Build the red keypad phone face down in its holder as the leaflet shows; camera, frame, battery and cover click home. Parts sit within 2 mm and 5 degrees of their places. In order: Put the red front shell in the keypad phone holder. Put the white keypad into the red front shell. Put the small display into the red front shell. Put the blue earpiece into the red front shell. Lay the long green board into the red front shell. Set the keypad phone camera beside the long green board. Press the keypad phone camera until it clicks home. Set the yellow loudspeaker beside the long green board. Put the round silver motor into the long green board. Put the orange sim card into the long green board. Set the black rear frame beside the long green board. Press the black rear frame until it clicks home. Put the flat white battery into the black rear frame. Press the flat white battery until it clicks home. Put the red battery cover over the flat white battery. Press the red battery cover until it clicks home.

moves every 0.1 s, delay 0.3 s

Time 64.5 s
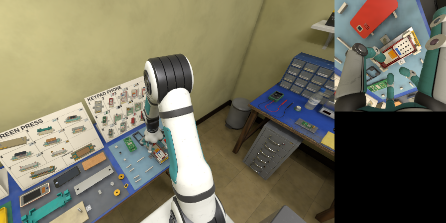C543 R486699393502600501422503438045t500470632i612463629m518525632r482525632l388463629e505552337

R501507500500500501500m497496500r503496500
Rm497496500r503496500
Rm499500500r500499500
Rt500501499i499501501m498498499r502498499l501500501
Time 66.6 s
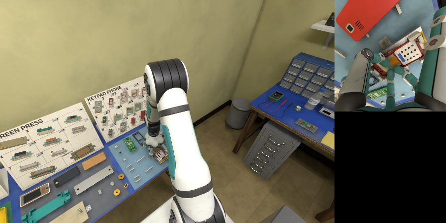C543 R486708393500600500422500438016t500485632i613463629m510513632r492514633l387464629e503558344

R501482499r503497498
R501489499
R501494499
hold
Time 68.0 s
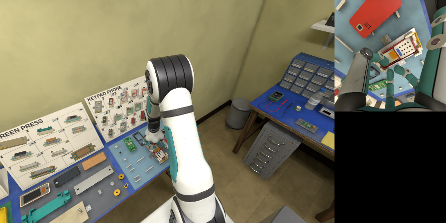C543 R487700393500600500424500435020t500481633i613463629m511514633r489515633l387464629e505554339

R501507499
R501505499t500499500
R501504499
R500503499
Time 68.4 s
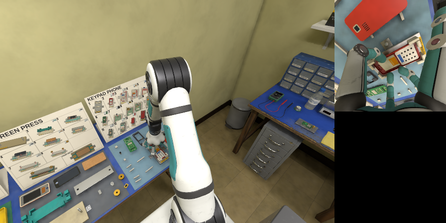C543 R488706393500600500427500432040t500472633i613463629m516523633r484523633l387464629e505557342

hold
hold
hold
Rr499500500
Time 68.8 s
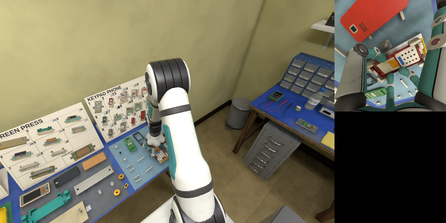C543 R488708393500600500427500432042t500471633i613463629m517524633r483523633l387464629e504558343

R500499499
R499499498
hold
R499500498
R499500498
R499499498
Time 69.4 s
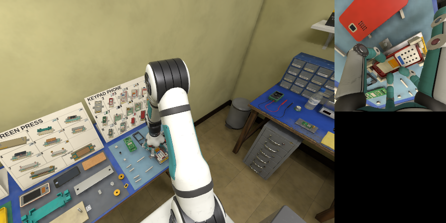C543 R487708393500600500427500432042t500471633i613463629m517523633r483523632l387464629e504558343

R499499498t500502499r500501500
hold
hold
Rt500504498
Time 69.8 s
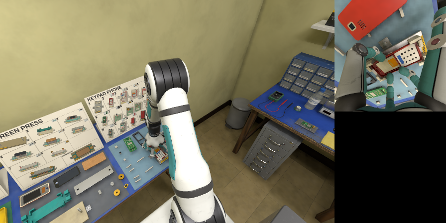C543 R487708392500600500427500432043t500469633i613463629m517523633r483523632l387464629e503558343

R500499499
R500498499
Rt500505498
R500499498
R499500498
R498500497t500506497
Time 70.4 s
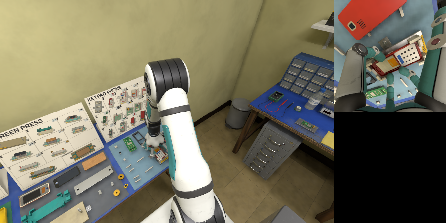C543 R487708392500600500427500432043t500469633i613463629m517523633r483524632l387464629e503558343

R498499497
R498499497t500507496
R497500496
Rt500509495
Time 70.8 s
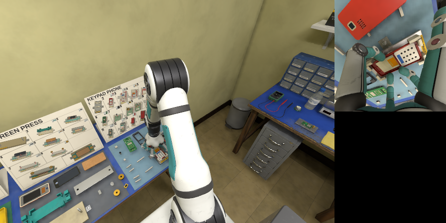C543 R486708392500600500427500432044t500468634i613463629m517523633r483524632l387464629e503558343

hold
Rt500511494
R497500496t500511493
Rt500512493
Rt500513492
R498500497t500514492
R501500499t500514491
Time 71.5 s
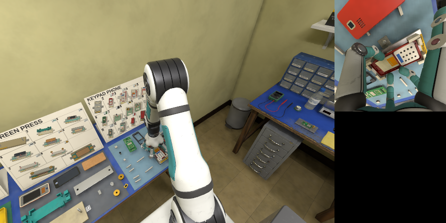C543 R486708392500600500427500432045t500467635i613463629m517523633r483524632l387464629e503557342

R503499501t500515491
R503499501
R502498500
R500497498
R499496497t500507496
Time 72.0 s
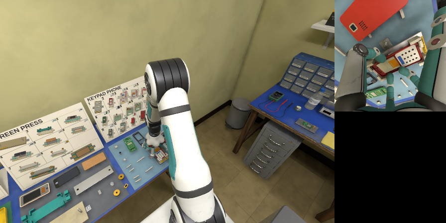C543 R487708393500600500427500432041t500473631i613463629m517523633r483524632l387464629e503558343

R497497495t500506497
R495498494t500505497
R496501495t500505498
R497504496t500505497
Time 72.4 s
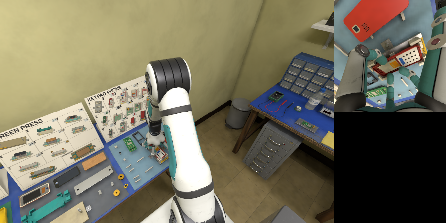C543 R488706393500600500427500432039t500475630i613463629m517523633r483524632l387464629e504557342

R498504496t500506497
R498503496t500506497
R498502496
hold
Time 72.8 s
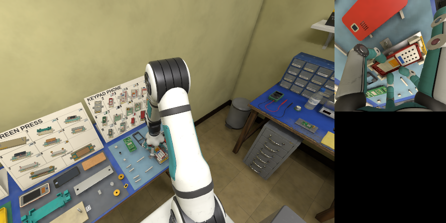C543 R487707393500600500427500432042t500472632i613463629m517523633r483524632l387464629e504557342

hold
hold
R499500498t500507495
R500500498
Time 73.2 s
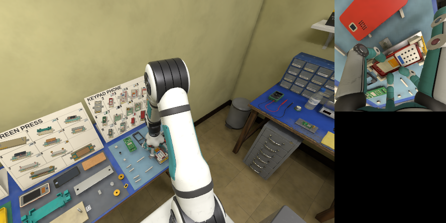C543 R487708393500600500427500432042t500471633i613463629m517523633r483524632l387464629e503558342

R501500499
R501500499
R501500499
R501500499
R501500499t500504498
R502500499
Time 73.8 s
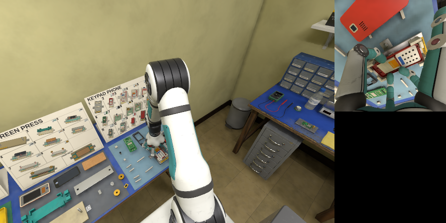C543 R487708393500600500427500432041t500472632i613463629m517523633r483524632l387464629e504558343

R502499500t500503499
Rt500501499
R501498500t500501500
R501496500t500499500
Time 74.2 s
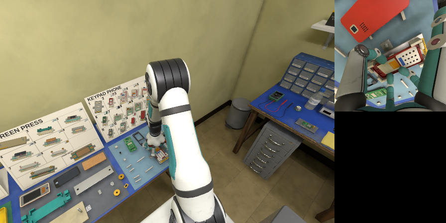C543 R488708393500600500427500432040t500474631i613463629m517523633r483524632l387464629e504558343

R500493499t500498501
R500492499t500496502
R499493498
R499494498
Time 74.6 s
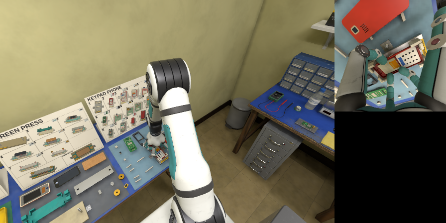C543 R488708394500600500427500432039t500475630i613463629m517523633r483524632l387464629e505558343

hold
hold
hold
hold
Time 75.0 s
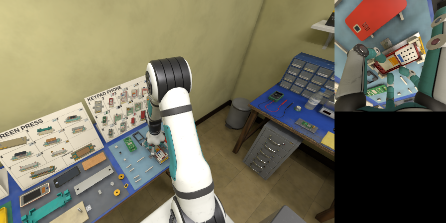C543 R488705393500600500427500432042t500472632i613463629m517523633r483524632l387464629e505556341

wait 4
R499502498
R498505497
R499506497
R500505499
R501503499
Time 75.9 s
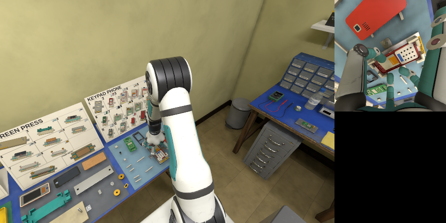C543 R487705393500600500427500432042t500472632i613463629m517523633r483524632l387464629e505556341

R501502499
R501501499
R500501500
R500500499
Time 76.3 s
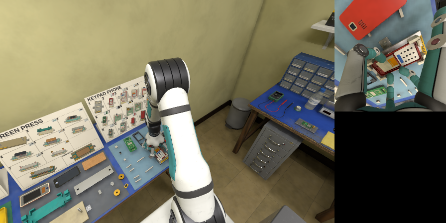C543 R487707392500600500427500432042t500472632i613463629m517523633r483524632l387464629e504557342

hold
R499499498
hold
R499499498
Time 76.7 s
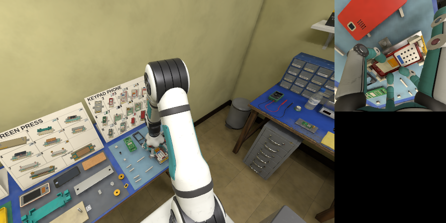C543 R487708392500600500427500432042t500472632i613463629m517523633r483524632l387464629e504558343

hold
R499499498
hold
hold
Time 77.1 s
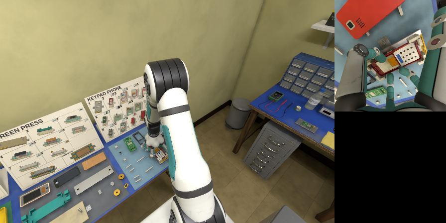C543 R486708392500600500427500432042t500472632i613463629m517523633r483524632l387464629e503558343

hold
R501498500
R501496500
R500490499
R500485499
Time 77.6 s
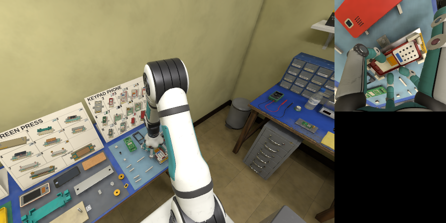C543 R486708392500600500427500432042t500472632i613463629m517523633r483524632l387464629e503558342

R501482499
R501482500
R501487500
R501493499
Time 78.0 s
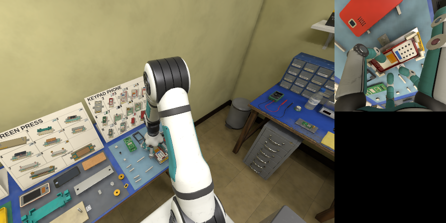C543 R486704391500600500427500432042t500472632i613463629m517523633r483524632l387464629e504555340

R501497499
hold
hold
R507500502500506500500t500504500m498497500r502497500
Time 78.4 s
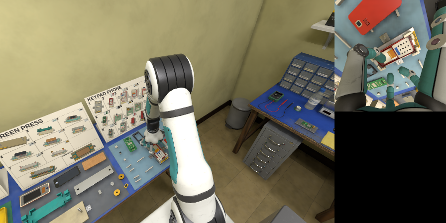C543 R486699392500600500427500432042t500472632i613463629m517523633r483524632l387464629e505552337

R516500505500514500500t500507500m496494500r504495500
R527501509500525500500t500510500m494492500r506492500
R536501512500534500500t500509500m494491500r506491500
R542502513500538500500t500504500m497496500r503496500
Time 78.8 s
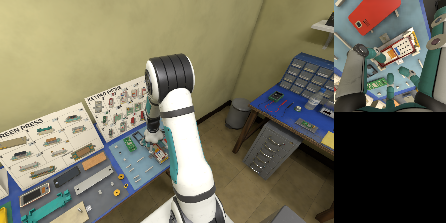C543 R487699392500600500425500434041t500472632i613463629m517523633r483523632l387464629e506552337

R543502514500540500500t500503501m497496500r503496500
R543502514500540500500t500501499i499500501m499498498r501499499l501500500
R543502514500540500500t500501500i500500501m499499500r501499500l500499500
R543502514500540499500t500501500r501499500
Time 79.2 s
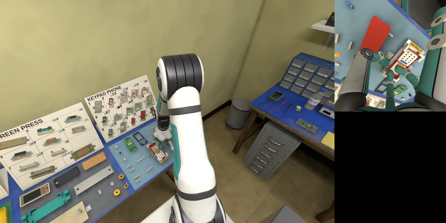C543 R501700397500600500403500475020t500483632i613463629m511514633r489515633l387464629e512553340

R542502513500539499500
R536501511500534499500
R530501509501528499500
R520501506501520499500
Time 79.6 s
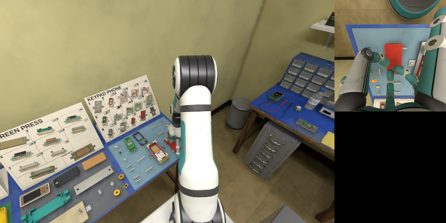C543 R520701403499600500406499535016t500484632i613463629m509513633r490514633l387463629e521556344

R512500503500512500500
R506501502500505500500i502499498
R502503500
R500503498
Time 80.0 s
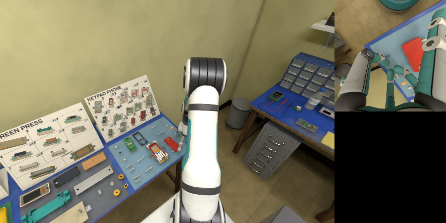C543 R532702407500600500430500571015t500485633i611464631m509513633r491513633l387463629e528558346

R499502498
hold
R500500499
hold
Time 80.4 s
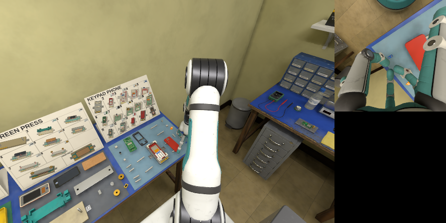C543 R534703408500600500433500574015t500485633i613463629m509513633r491513633l387463629e529559347

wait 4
R500498498
hold
R499499499
hold
R500499499
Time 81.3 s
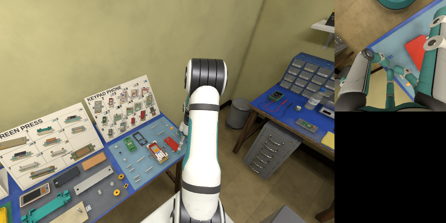C543 R534704408500600500433500574015t500485633i613463629m509513633r491513633l387463629e528559347

R501500499
R500508499
R500516499
R500518500i499500500
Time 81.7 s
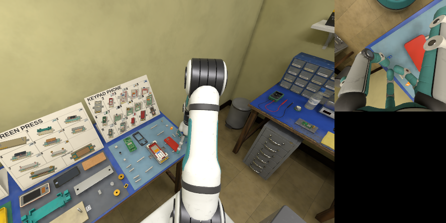C543 R534704408500600500433500574015t500485633i613463629m509513633r491513633l387463629e528559347

R500516500
R500512499
R500507498
R500503499i501500500
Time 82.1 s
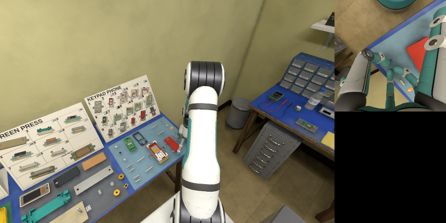C543 R534710408500600500433500574015t500485633i612463630m509513633r491513633l387463629e529563350

Ri500500501
Ri500500501
hold
hold
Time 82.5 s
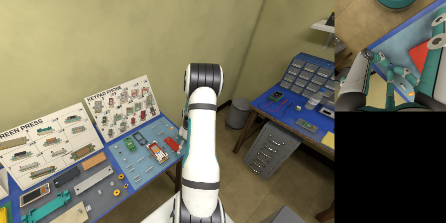C543 R533713408500600500433500574015t500485633i613463628m509513633r491513633l387463629e529565353

Rt500503500m498497500r502497500
Rt500505500m497496500r503496500
Rt500505500m497496500r503496500
Rt500505500m497496500r503496500
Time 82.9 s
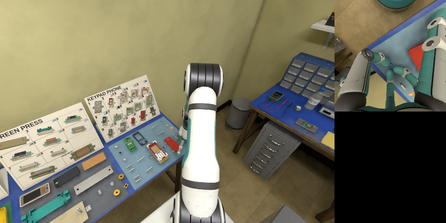C543 R533713408500600500433500574015t500485633i611464631m509513633r491513633l387463629e529565353

Rt500505500m497496500r503496500
Rt500501499m499500499r501499499
R501501499500501500500t500502497i500501500m498499497r501498497l502501502
Ri498501502l504502504
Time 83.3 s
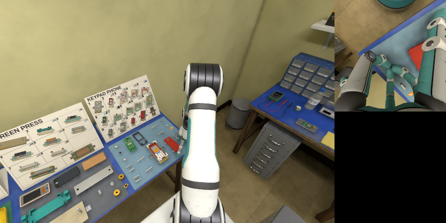C543 R533713408500600500433500574005t500490633i611464631m507509633r493509633l387463629e529565353

R500499499t500502498i497501502r501498498l505502504
R500497499i498500502m498499499l504501503
R500493499l503501502
R501489499i496501503r502499499l505502504
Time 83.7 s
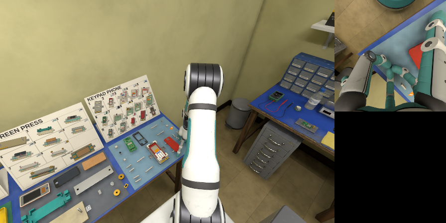C543 R534713408500600500434500575006t500490632i609465633m507509632r493509633l389464631e529565353

R501484499i497501502l505502504
R500480499
R500480499i498501502
R500485499
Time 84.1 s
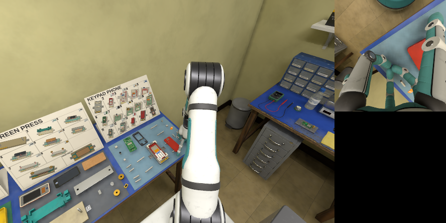C543 R534710408500600500434500575006t500490632i606465635m507509633r493509633l395466636e529564351

R500491499
Ri502499498
hold
hold
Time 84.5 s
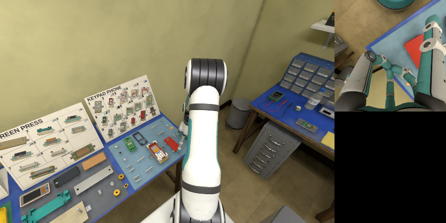C543 R534703408500600500434500575006t500490632i604466637m507509633r493509633l398467638e528559347

R496498498500507500500
R491497497500516500500
R484497496500527500500
R479496495501538500500
R475496495501543500500
